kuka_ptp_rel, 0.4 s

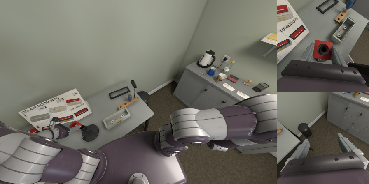R joints 109 1 44 130 96 49 -1, 143 -461 312, 67 -38 -64, -41 -91 10, 94. L joints 57 28 33 106 70 45 18, 350 369 241, 51 -42 -75, -65 -76 -1, 55. Torso joints 853. Base. Camera 12 -20 922, 59 -16 -79, -27 -96 0

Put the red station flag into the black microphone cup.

L: PTP_REL {A1 -2.91, A2 2.42, A3 -0.92, A4 -1.63, A5 -5.25, A6 0.03, A7 0.99}
L: GRIP(45.4)
